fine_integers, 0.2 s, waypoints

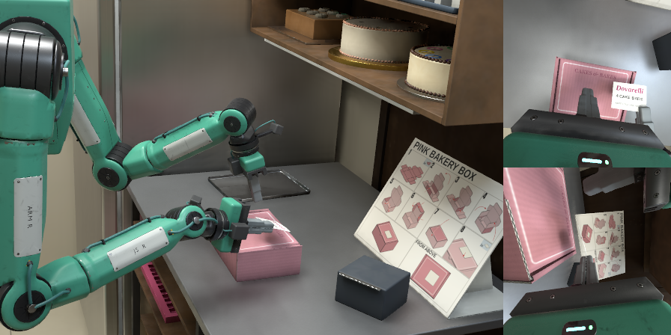R 556 -45 132, 93 31 -23, 21 8 97, 0. L 562 86 152, 27 4 -96, 12 -99 0, 0. Base. Camera 175 -1440 794, 22 91 -34, 97 -22 5
55576,-4487,13230,11744,16345,12933,0,56165,8584,15223,-30849,-1902,-4348,0,0,0,0

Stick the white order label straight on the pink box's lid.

53898,-791,12264,11979,16217,12707,31,56862,6385,14551,-30964,-1918,-3949,0,-3,0,3
